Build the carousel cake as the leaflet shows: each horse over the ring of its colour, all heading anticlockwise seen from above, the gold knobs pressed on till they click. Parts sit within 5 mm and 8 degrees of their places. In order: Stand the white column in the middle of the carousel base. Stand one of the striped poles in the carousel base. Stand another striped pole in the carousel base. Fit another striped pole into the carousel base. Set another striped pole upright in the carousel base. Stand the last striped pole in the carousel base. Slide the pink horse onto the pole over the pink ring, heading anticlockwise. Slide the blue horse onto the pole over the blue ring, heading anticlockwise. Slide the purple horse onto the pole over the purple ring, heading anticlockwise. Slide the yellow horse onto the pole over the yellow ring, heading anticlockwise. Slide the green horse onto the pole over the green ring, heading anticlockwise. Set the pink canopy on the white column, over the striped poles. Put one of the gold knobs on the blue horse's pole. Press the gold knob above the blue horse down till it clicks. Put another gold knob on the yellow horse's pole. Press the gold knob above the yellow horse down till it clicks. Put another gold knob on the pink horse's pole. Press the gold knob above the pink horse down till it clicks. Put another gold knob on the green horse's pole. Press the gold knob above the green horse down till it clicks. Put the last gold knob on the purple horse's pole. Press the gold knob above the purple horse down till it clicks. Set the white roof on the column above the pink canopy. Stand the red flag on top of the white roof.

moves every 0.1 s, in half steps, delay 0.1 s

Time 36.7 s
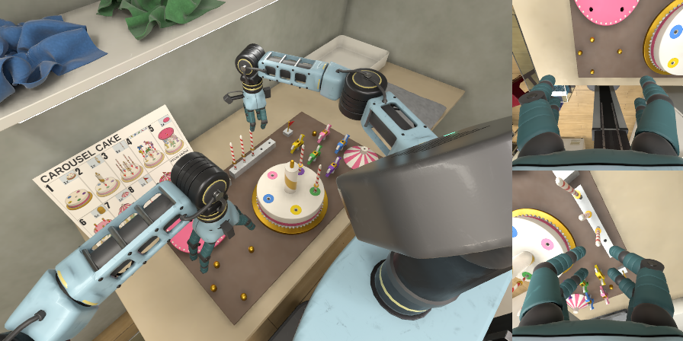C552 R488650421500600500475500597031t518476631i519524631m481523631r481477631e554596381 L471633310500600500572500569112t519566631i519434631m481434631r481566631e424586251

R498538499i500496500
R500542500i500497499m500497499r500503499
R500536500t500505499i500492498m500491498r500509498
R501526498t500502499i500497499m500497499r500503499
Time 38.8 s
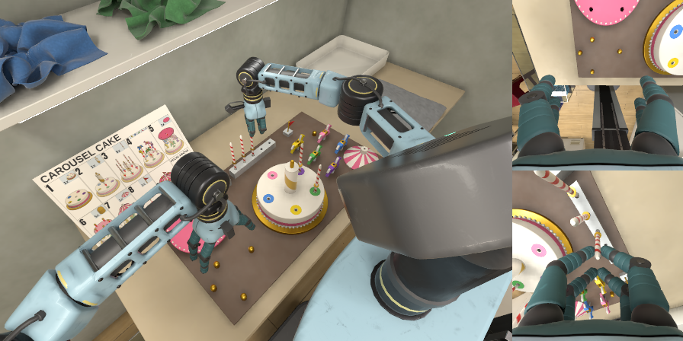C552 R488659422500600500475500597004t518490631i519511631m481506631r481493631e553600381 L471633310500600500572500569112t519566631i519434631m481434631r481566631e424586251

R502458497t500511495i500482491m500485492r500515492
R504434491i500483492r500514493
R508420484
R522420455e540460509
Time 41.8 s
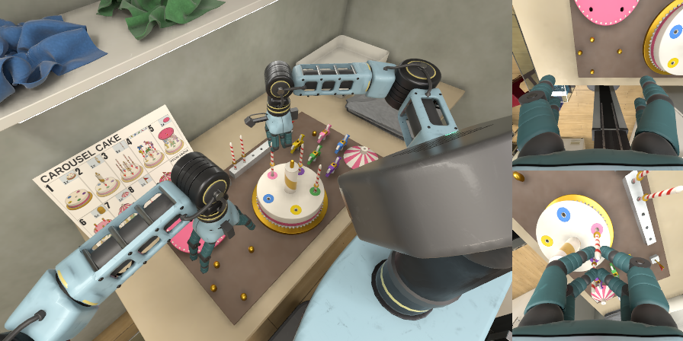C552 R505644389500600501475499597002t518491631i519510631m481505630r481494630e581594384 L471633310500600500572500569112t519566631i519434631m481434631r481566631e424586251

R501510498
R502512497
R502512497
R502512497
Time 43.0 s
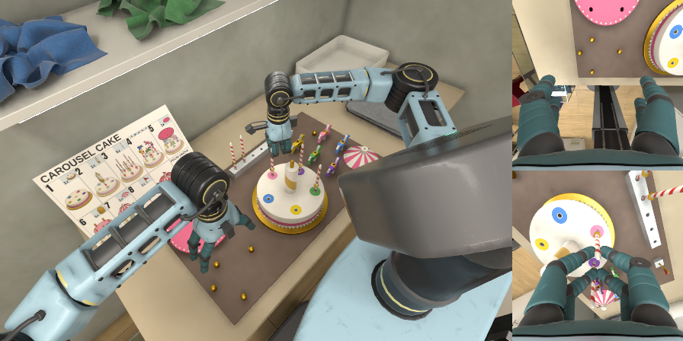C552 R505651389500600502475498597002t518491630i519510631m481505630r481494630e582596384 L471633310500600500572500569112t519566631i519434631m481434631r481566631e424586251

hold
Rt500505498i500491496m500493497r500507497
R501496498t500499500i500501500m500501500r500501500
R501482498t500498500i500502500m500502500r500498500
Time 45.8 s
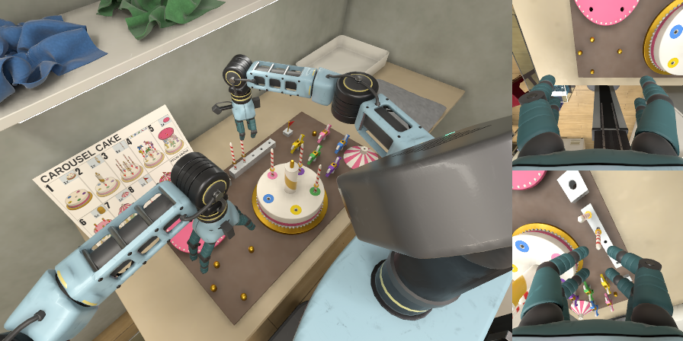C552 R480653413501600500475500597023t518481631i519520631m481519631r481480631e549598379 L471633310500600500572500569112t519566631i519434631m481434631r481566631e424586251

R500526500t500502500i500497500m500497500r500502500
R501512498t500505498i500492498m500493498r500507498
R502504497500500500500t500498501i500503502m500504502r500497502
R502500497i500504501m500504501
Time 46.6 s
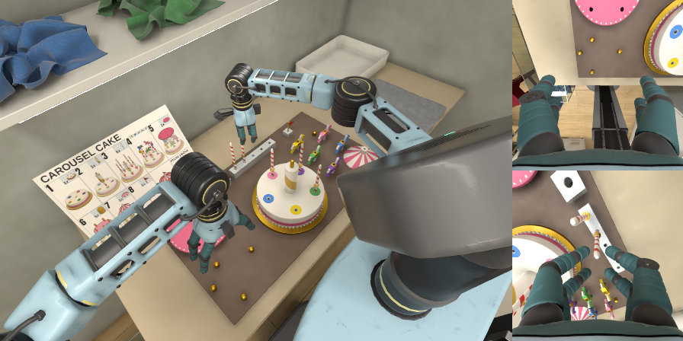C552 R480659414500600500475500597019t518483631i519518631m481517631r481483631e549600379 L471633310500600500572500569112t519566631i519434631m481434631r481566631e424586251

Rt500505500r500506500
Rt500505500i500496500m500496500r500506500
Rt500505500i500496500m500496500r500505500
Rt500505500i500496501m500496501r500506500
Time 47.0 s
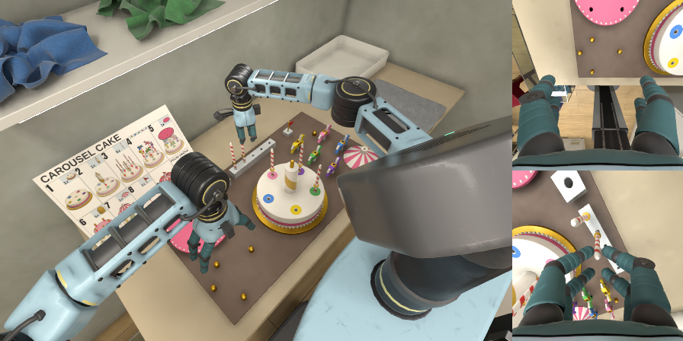C552 R479659414500600500475500597008t518489631i519513631m481513631r481489631e549600379 L471633310500600500572500569112t519566631i519434631m481434631r481566631e424586251

Rt500505500i500496500m500496500r500506500
R501496498t500500499i500501500m500496500
R501480498t500499499m500495500
R502458497t500502499i500497499m500497500
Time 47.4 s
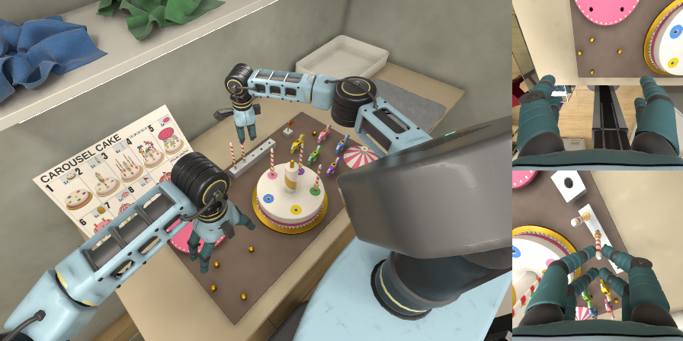C552 R479659414500600500475500597006t518491631i519513632m481509631r481494632e549600379 L471633310500600500572500569112t519566631i519434631m481434631r481566631e424586251

R505434492t500507498i500490497m500494497r500507497
R510418480t500511496i500485494m500489494r500513493
R524422449t500512495i500481492m500485492r500517491
R537434417r500516491e564464515
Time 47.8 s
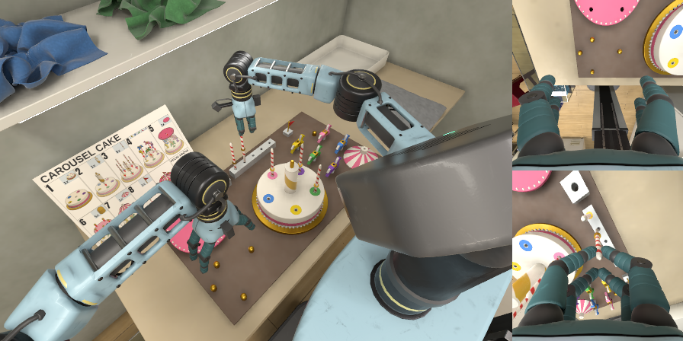C552 R480647412499600500475500597003t518493631i519512631m481507631r481496631e550596380 L471633310500600500572500569112t519566631i519434631m481434631r481566631e424586251

R550452389
R558466378
R560474370
R559478369
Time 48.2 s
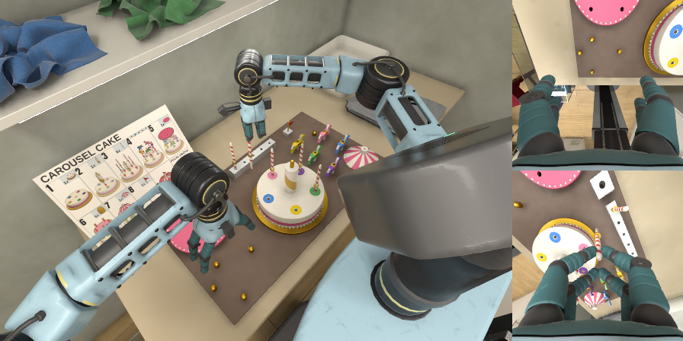C552 R489639394499600501475499597002t518493631i519511631m481507631r481496631e563591383 L471633310500600500572500569112t519566631i519434631m481434631r481566631e424586251

R556482372
R553486382
R542500406
R529512433
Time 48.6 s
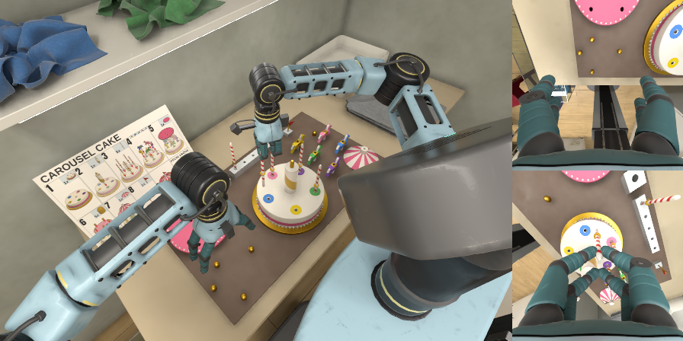C552 R498636372499600501475499597002t518493631i519511631m481507631r481496631e573590383 L471633310500600500572500569112t519566631i519434631m481434631r481566631e424586251

R517520463
R506518483
Rt500508497i500487495m500491496r500511495
Rt500505498i500491496m500495497r500507497
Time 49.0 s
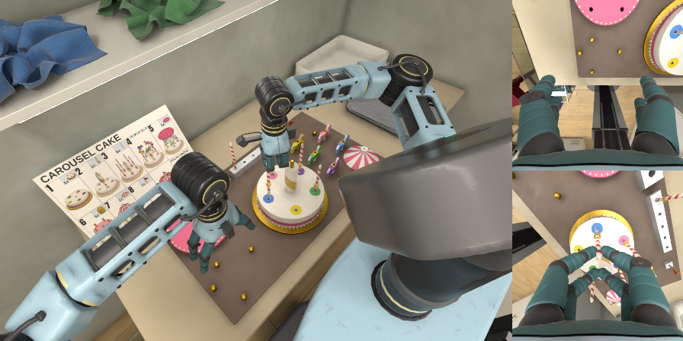C552 R501639366499600500475500597002t518493631i519511631m481507631r481496631e575591384 L471633310500600500572500569112t519566631i519434631m481434631r481566631e424586251

R502500497
Rm500494497
hold
hold
hold
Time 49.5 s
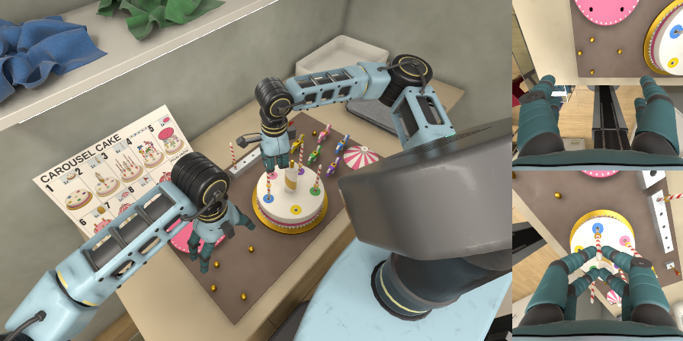C552 R501639366500600500475500597003t518492631i519512632m481508630r481496631e575591384 L471633310500600500572500569112t519566631i519434631m481434631r481566631e424586251

R499502497
R500504496502500501500
R502508494504500500500
R502508494
R500510496
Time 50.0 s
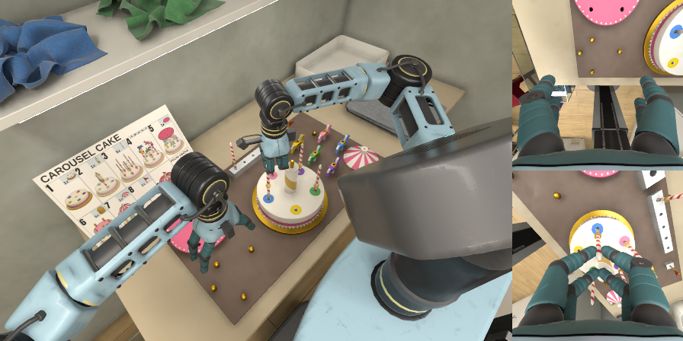C552 R501640366499600501475499597003t518492631i519512632m481508630r481496631e575591384 L471633310500600500572500569112t519566631i519434631m481434631r481566631e424586251

R499512497502500501500
R501512498
R501512498
R501512498
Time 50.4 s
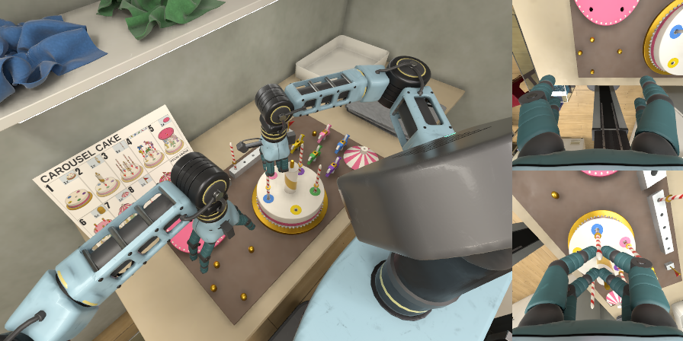C552 R501643366499600502475498597003t518492631i519512632m481508630r481496631e575592384 L471633310500600500572500569112t519566631i519434631m481434631r481566631e424586251

R501512498
R502512497
R502512497
R502512497
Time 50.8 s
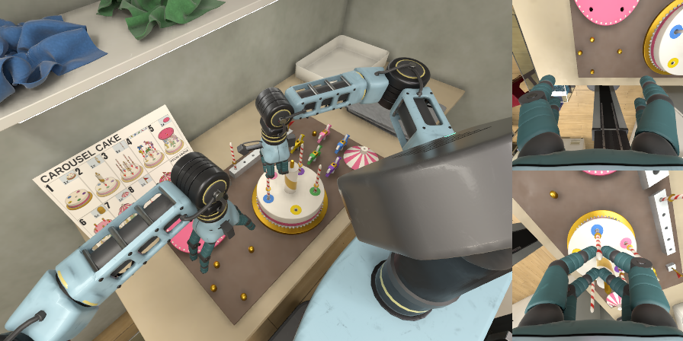C552 R501645365499600502475498597003t518492631i519512632m481508630r481496631e575593384 L471633310500600500572500569112t519566631i519434631m481434631r481566631e424586251

R501512498
R501512498e496500500
R501512498e496500500
R499512497e496498500
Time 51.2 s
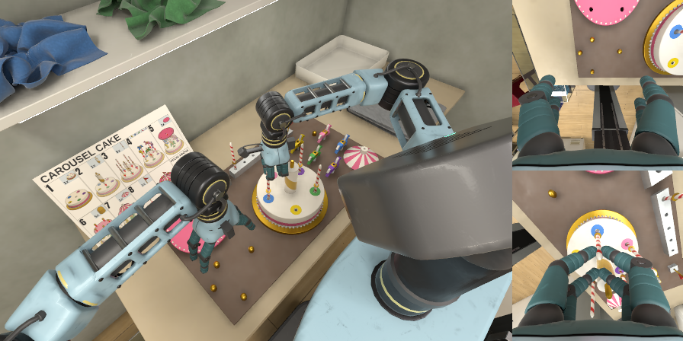C552 R501647366499600502475498597003t518492631i519512632m481508630r481496631e575594384 L471633310500600500572500569112t519566631i519434631m481434631r481566631e424586251

R499512497
R501512498
R501510498
R501508498
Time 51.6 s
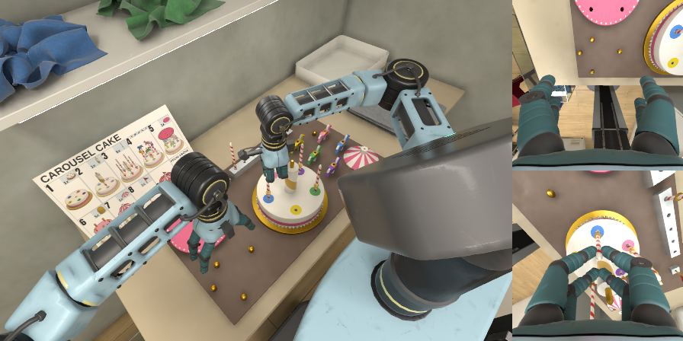C552 R501650365499600502475498597003t518492631i519512632m481508630r481496631e575594384 L471633310500600500572500569112t519566631i519434631m481434631r481566631e424586251

hold
Ri500490496m500493497
Rt500507497i500488495m500491496r500509495
Rt500508497i500487495m500489496r500511495
Rt500506498i500489496m500491497r500509496
R501500498t500502499i500496499m500497499r500503499
R502496497t500499500i500501500m500502500r500499500
R502482497t500496500i500503500m500504500r500497500
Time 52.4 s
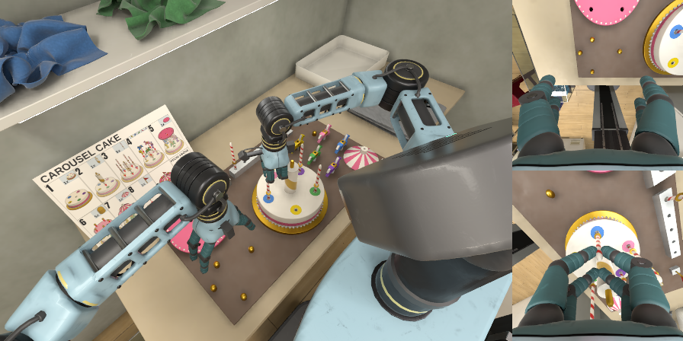C552 R501650365499600502475498597003t518493631i519512631m481508631r481496631e575594384 L471633310500600500572500569112t519566631i519434631m481434631r481566631e424586251

R501462498t500495500i500505500m500505500r500495500
R498438503t500484500i500515499m500513500r500483500
R492426512t500487500i500511499
R476438534t500491500i500506500r500487500
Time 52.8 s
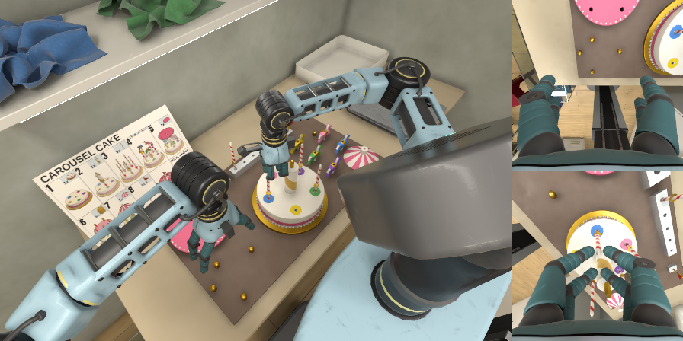C552 R501645366499600502475498597015t518486631i519517632m481514631r481490631e575592384 L471633310500600500572500569112t519566631i519434631m481434631r481566631e424586251

R455464562498500499500
R436494587i500499500m500502500
R424514606498500499500
R419526614
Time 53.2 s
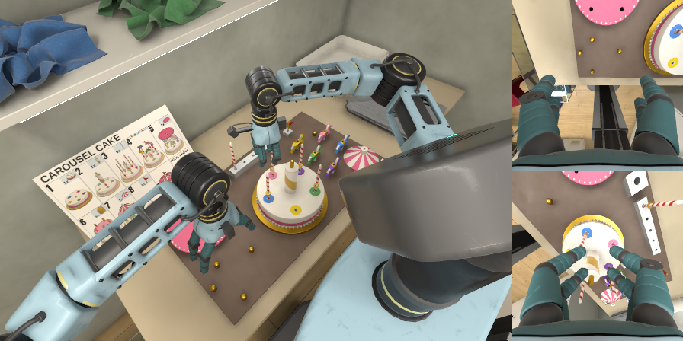C552 R492637377499600501475499597031t518477631i519524631m481522631r481477631e567591383 L471633310500600500572500569112t519566631i519434631m481434631r481566631e424586251

R419530614500500500500
R424532606
R434534595502500501500
R452536571
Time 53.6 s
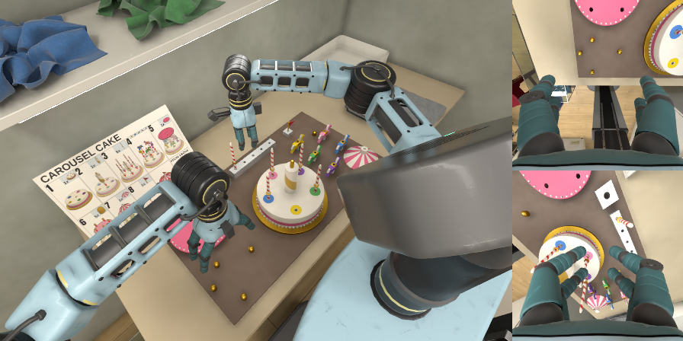C552 R479642395500600499475501597030t518477631i519523631m481523631r481477631e554593381 L471633310500600500572500569112t519566631i519434631m481434631r481566631e424586251

R469536544
R486530522
R496522509
hold
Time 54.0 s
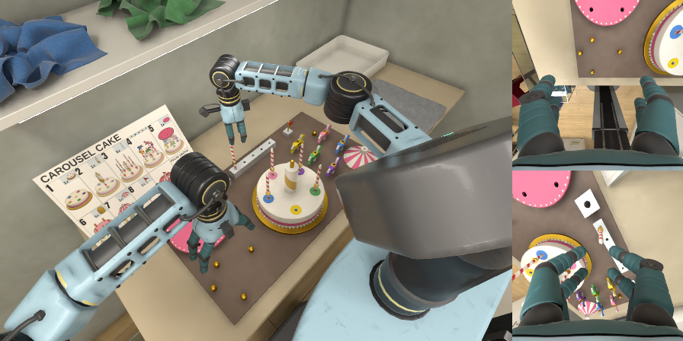C552 R472648405500600499476501597030t518477631i519523631m481523631r481477631e544596377 L471633310500600500572500569112t519566631i519434631m481434631r481566631e424586251

hold
hold
hold
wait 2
R504500498
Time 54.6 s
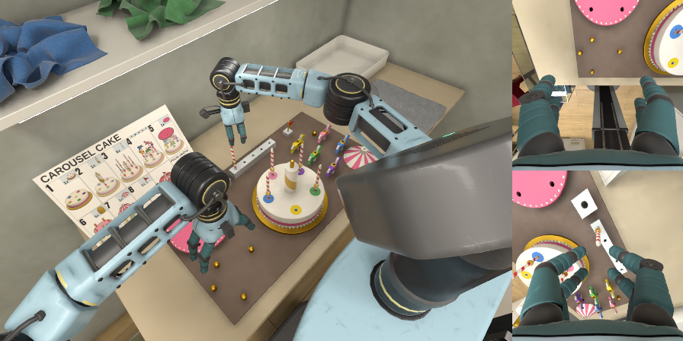C552 R472649405500600500475500597030t518477631i519523631m481523631r481477631e544596377 L471633310500600500572500569112t519566631i519434631m481434631r481566631e424586251

hold
hold
R502498497
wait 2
R501510498t500502499i500497499m500497499r500503499
R501524498t500506499i500492498m500492498r500509498
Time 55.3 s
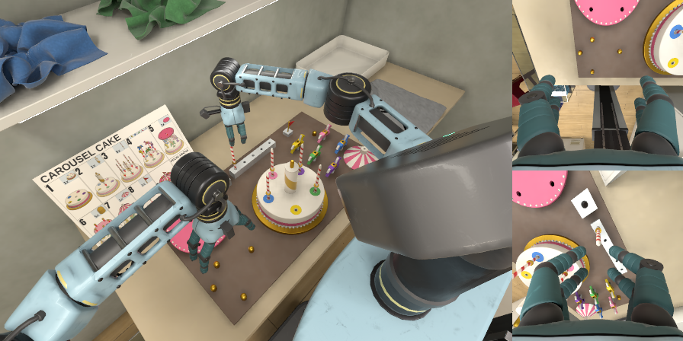C552 R472649405500600500476500597030t518477631i519523631m481523631r481477631e544596377 L471633310500600500572500569112t519566631i519434631m481434631r481566631e424586251

R501538498t500502499i500498499m500498499r500503499
R500542500t500505499i500493498m500493498r500508498
R500536500t500501500i500500501m500499500r500501500
R501526498t500504499i500493499m500493499r500507498
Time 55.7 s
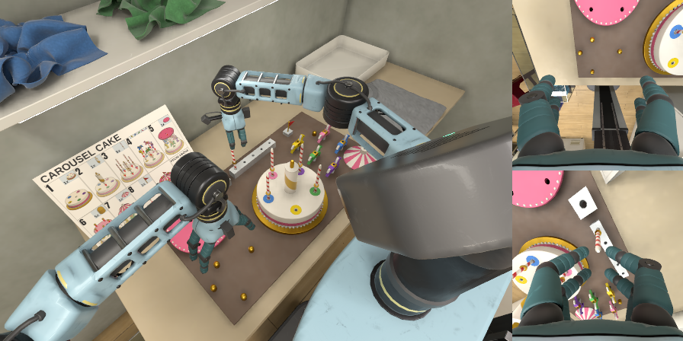C552 R472657406500600500476500597019t518482630i519517629m481517629r481484630e543599377 L471633310500600500572500569112t519566631i519434631m481434631r481566631e424586251

R501512498t500499501i500501501m500501501r500500501
Rt500504500i500494499m500495499r500506499
Rt500498501i500503501m500504502r500495502
hold
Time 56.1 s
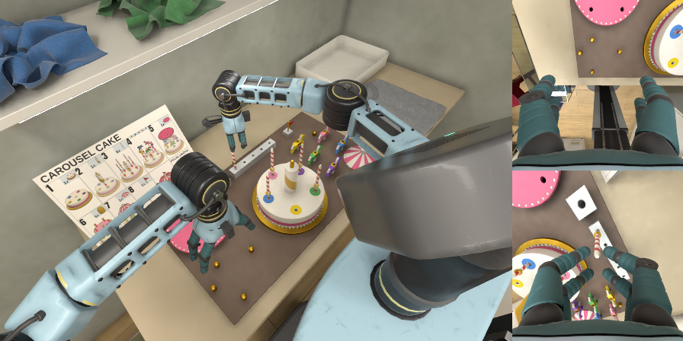C552 R472658406500600500476500597015t518484630i519515630m481514629r481487630e543600377 L471633310500600500572500569112t519566631i519434631m481434631r481566631e424586251

hold
R499500497t500504501i500497501m500497501r500503501
Rt500504500i500497500
Rt500505500i500496500m500495500r500505500
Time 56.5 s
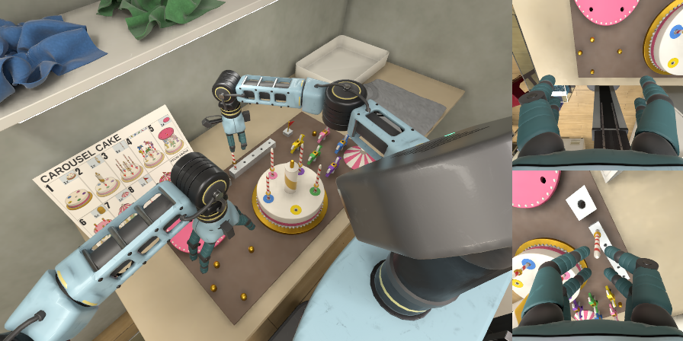C552 R472659406500600500475500597017t518484631i519516631m481516631r481484631e543600377 L471633310500600500572500569112t519566631i519434631m481434631r481566631e424586251

R501500498t500505500i500496500m500494500r500506500
Rt500505500i500496500m500494500r500506500
Rt500505500i500496500m500494500
Rt500505500i500496500m500494500r500506500
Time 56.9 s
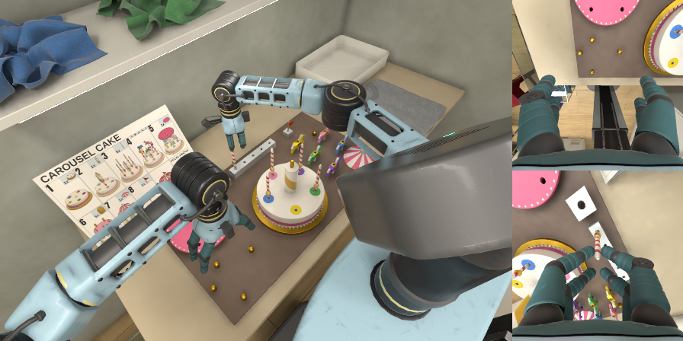C552 R471659406500600500475500597007t518489631i519512631m481510631r481490631e543600377 L471633310500600500572500569112t519566631i519434631m481434631r481566631e424586251

R502496497t500502499i500497499m500497498r500503498
R502480497t500505497i500491496m500492496r500508496
R504460498t500508496i500485493m500487493r500513493
R506434494t500510495i500484492m500486492r500514492
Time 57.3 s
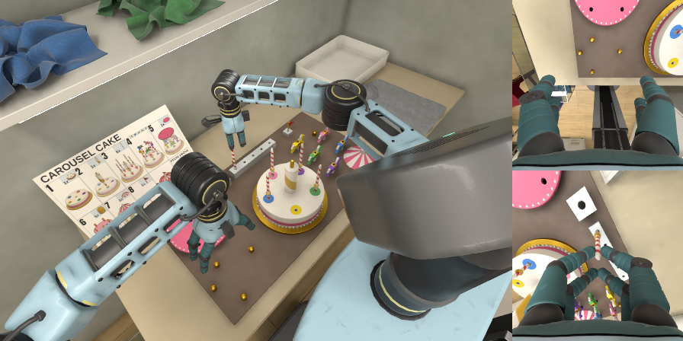C552 R471657406500600500476500597004t518491631i519511631m481506630r481494630e543600377 L471633310500600500572500569112t519566631i519434631m481434631r481566631e424586251

R512416489m500486493r500514493
R531414467i500485493e536458514
R552422445e564458522
R576444423
